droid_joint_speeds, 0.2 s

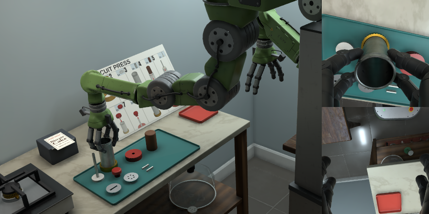R joints 4 -62 88 92 106 164 12, 323 -216 220, 0 0 -100, 0 100 0, 126, tips 18 -74 147, 18 74 147, -18 74 147, -18 -74 147. L joints 17 17 49 25 144 112 -127, 582 354 101, 0 0 -100, 29 -96 0, 33, tips 19 24 145, 18 -25 146, -18 -25 145, -18 25 146. Torso joints 848. Base. Camera -708 996 947, 73 -51 -45, -61 -78 -10

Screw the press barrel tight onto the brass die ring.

[0.00, 0.00, 0.00, -0.01, 0.00, 0.00, 0.00, 0.00, 0.000, 0.000, 0.000, 0.000, 0.000, 0.000, 0.000, 0.000, 0.000, 0.000, 0.000, 0.000, 0.01, 0.05, 0.10, -0.25, 0.06, -0.08, -1.72, 0.86, 0.000, 0.000, 0.000, 0.000, 0.000, 0.000, 0.000, 0.000, 0.000, 0.000, 0.000, 0.000, 0.000, 0.000, 0.000, 0.00]
